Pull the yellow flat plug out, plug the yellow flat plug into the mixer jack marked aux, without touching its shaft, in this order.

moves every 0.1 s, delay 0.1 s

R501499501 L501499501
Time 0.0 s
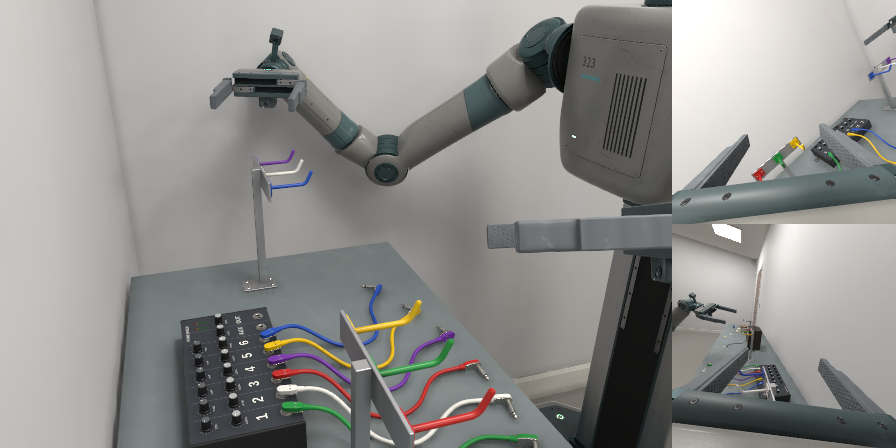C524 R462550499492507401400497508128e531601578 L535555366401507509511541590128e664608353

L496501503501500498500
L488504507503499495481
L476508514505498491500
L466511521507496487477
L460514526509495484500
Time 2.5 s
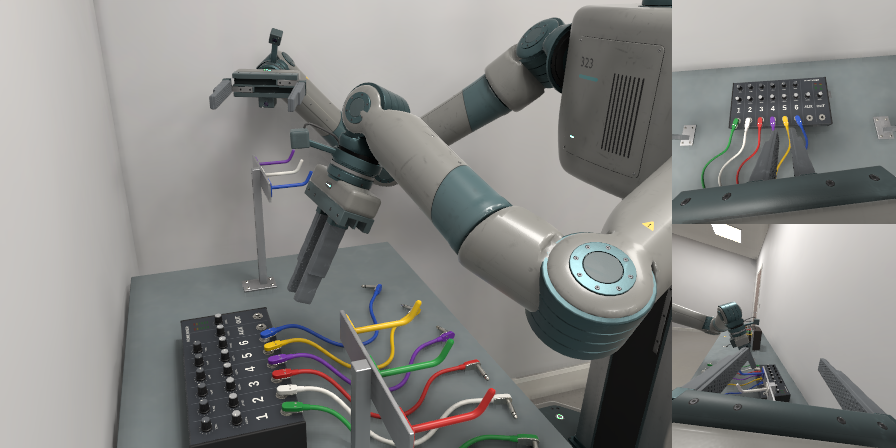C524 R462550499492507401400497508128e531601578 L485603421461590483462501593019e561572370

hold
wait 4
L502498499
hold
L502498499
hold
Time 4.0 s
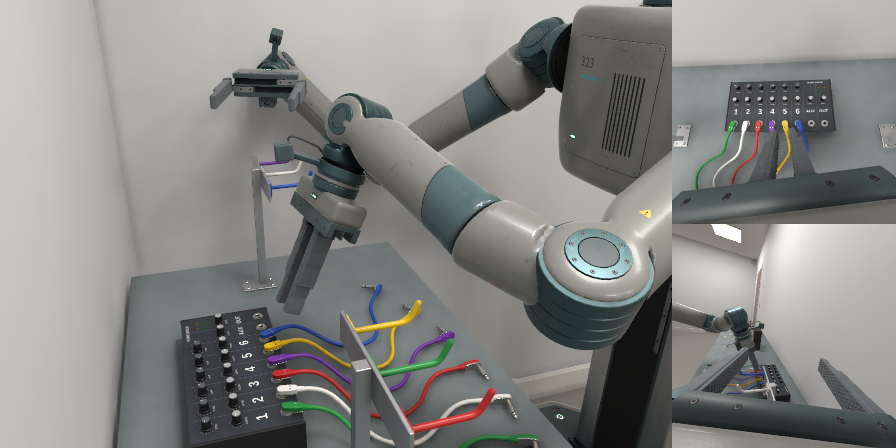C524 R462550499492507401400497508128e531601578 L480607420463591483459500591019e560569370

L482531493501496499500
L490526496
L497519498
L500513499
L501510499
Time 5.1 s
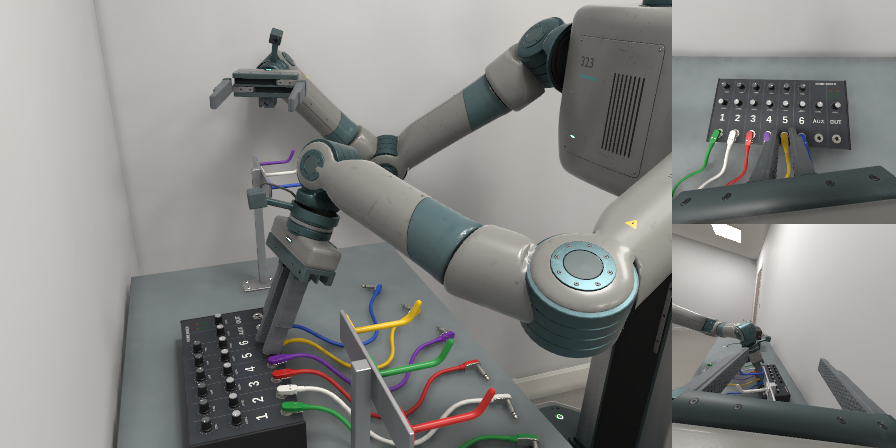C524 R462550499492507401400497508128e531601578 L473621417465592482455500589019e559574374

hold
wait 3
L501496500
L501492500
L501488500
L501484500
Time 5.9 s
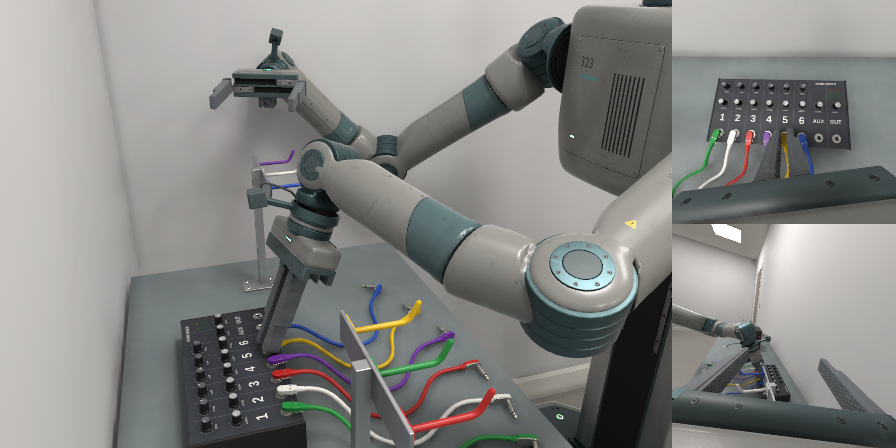C524 R462550499492507401400497508128e531601578 L473621417466592482455500589011e559574374

L502481500
L502480500
L502478500
L501479501
L498481510500499500500
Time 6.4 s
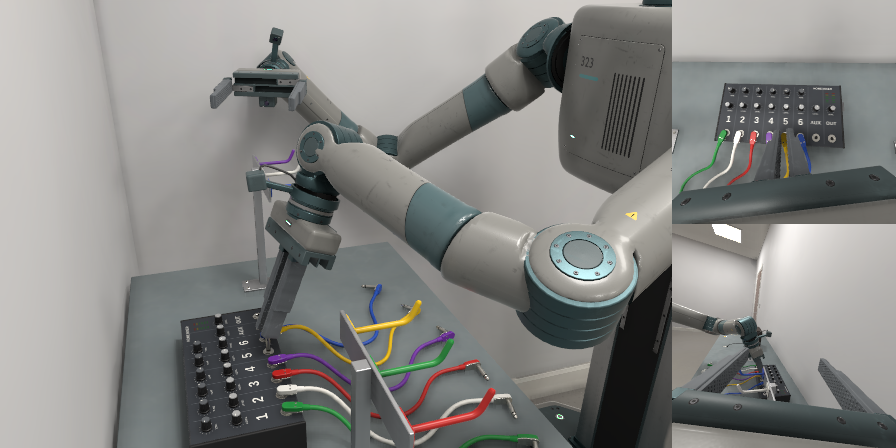C524 R462550499492507401400497508128e531601578 L474613417465592482455500589011e558570373

L495483521500498500500
L493490532500496500500e480485524
L493497535500496500500e479485527
L494504530500497500500
L496509521500498500500
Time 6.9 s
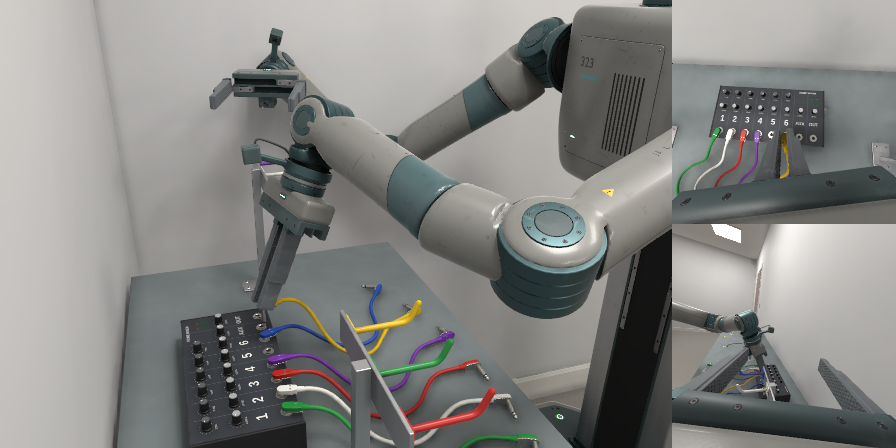C524 R462550499492507401400497508128e531601578 L471609428466592480451501587011e550565382

L498508511
hold
hold
hold
L501501500
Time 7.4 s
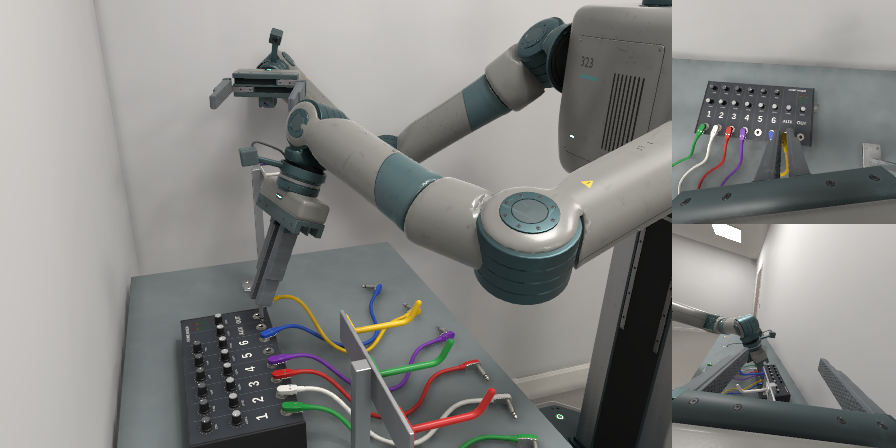C524 R462550499492507401400497508128e531601578 L470611432467592480450501587011e549565385

L499503500
L499506500
L500507500
L501509500
L502509500
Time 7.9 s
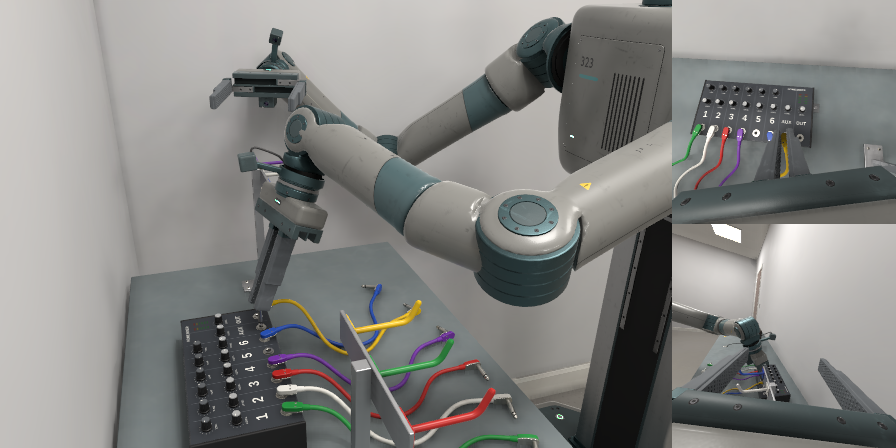C524 R462550499492507401400497508128e531601578 L469614433467592480450501587011e550567386

L502510500
L501510500
L501511499501500500500
L501513499
L501513500
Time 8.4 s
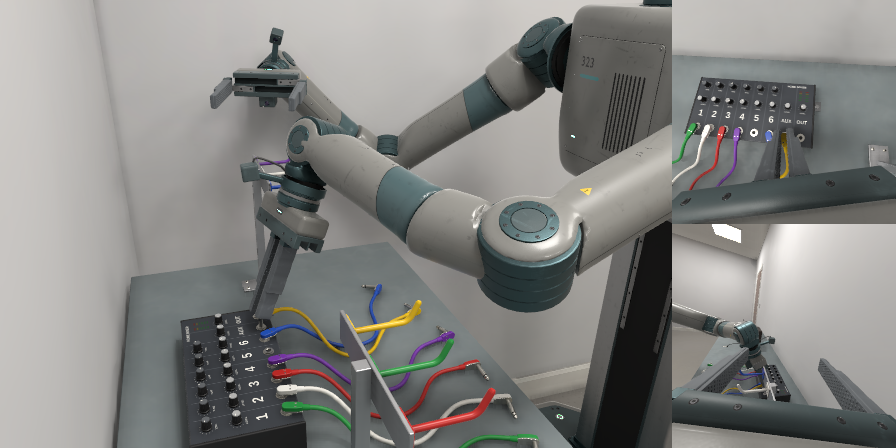C524 R462550499492507401400497508128e531601578 L469618433466592480450500587011e550569386

L501514500
L501516500
L501518500
L502511500
L502504500
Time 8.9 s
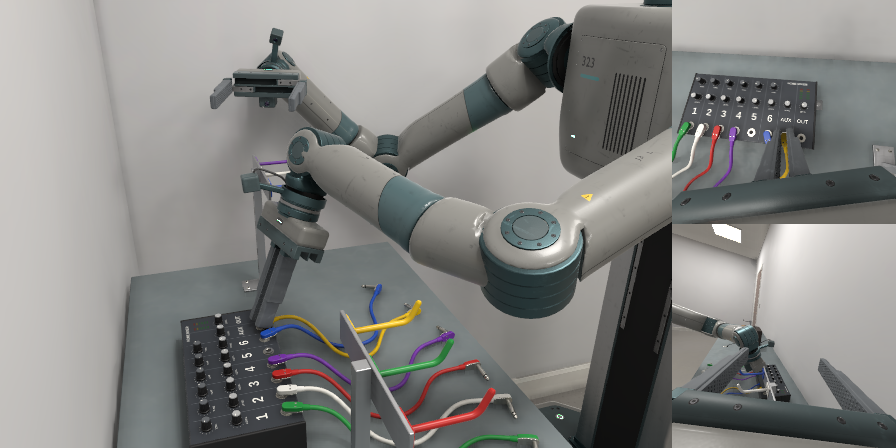C524 R462550499492507401400497508128e531601578 L469621433466592480450500586011e551571386

L502500500
L502496500
L502495500
hold
hold
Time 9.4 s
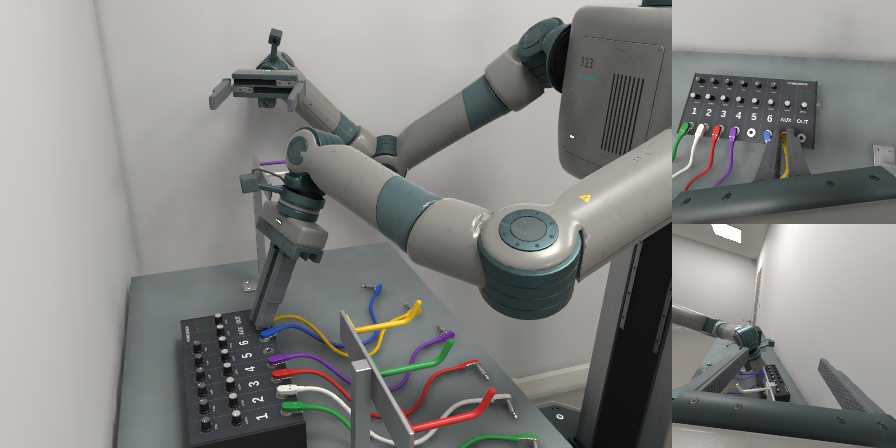C524 R462550499492507401400497508128e531601578 L469621433467592480450500587011e551570386

L502498500
hold
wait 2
L502498500500500500510
L502498500500500500505
hold
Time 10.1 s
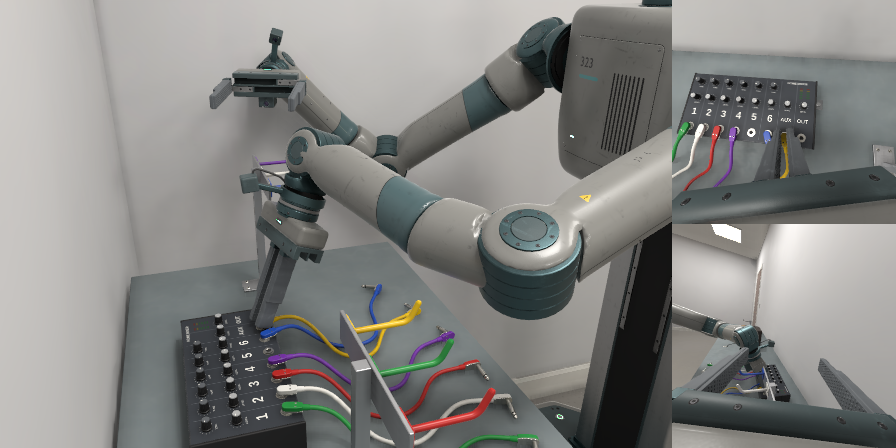C524 R462550499492507401400497508128e531601578 L469621433466592480450500587013e551570386

hold
hold
L501491499
L502479499500500500518
L508466500500500501500
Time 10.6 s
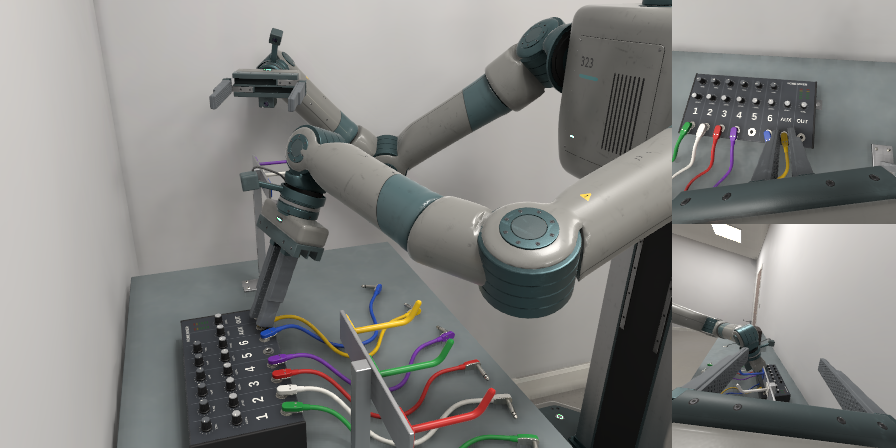C524 R462550499492507401400497508128e531601578 L469618433467592480450500587016e550569386

L516458500499500502540e497478491
L525457501e499469483
L531459501499500502504e500460479
L531467501e501460480
L526475500e501464485
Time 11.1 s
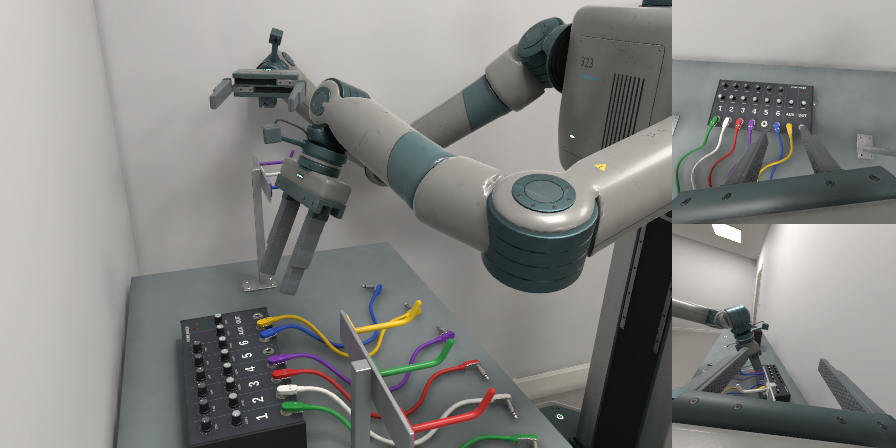C524 R462550499492507401400497507128e531601578 L477602433463591479450500587060e550559380

L517485500e500476492
hold
L504498500500500500500
hold
hold
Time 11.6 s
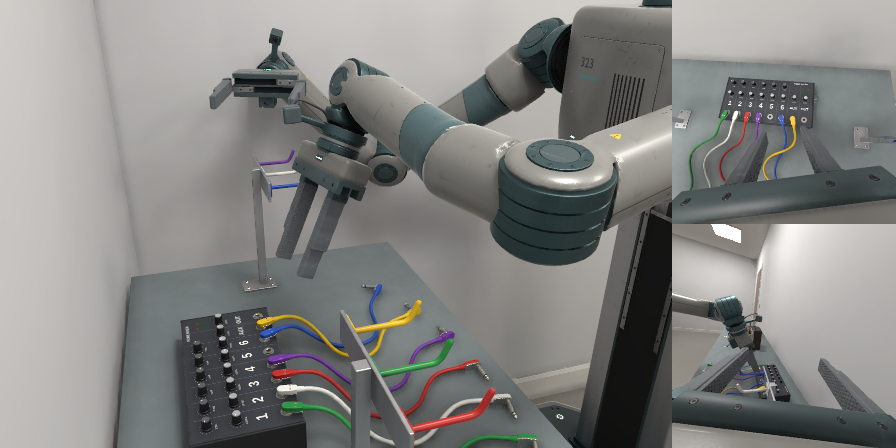C524 R462550499492507401400497508128e531601578 L483597434463591479450500587060e551549376

hold
hold
hold
hold
hold
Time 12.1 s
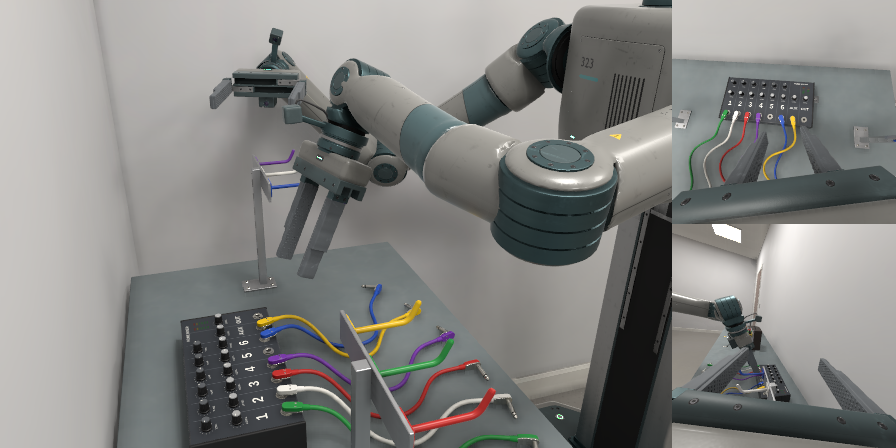C524 R462550499492507401400497508128e531601578 L483597433463591479450500587060e551549376

hold
hold
hold
hold
hold
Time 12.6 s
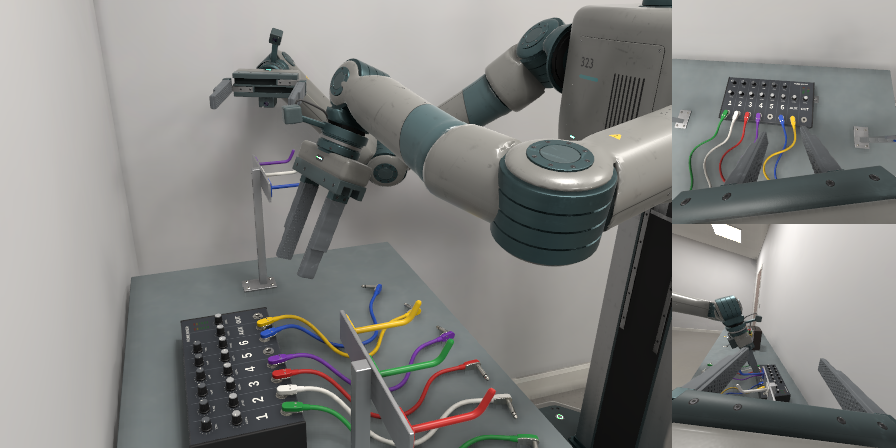C524 R462550499492507401400497508128e531601578 L483597433463591479450500587060e551549376

done
